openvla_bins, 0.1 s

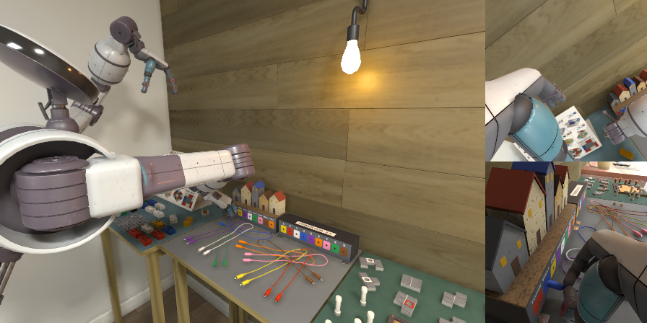R -59 274 1249, 33 79 52, 73 14 -67, 0, tips 21 48 133, 27 67 136, 9 55 86. L -360 -314 1064, 2 98 22, -69 17 -71, 119, tips 21 14 152, 30 -130 154, 6 -130 154. Base. Camera 570, -2 -98 -22

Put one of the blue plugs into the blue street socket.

129 128 129 128 128 128 0 128 129 128 128 128 128 128 128 128 128 128 128 128 128 128 255 128 128 128 128 128 128 128 128 128 128 128 128
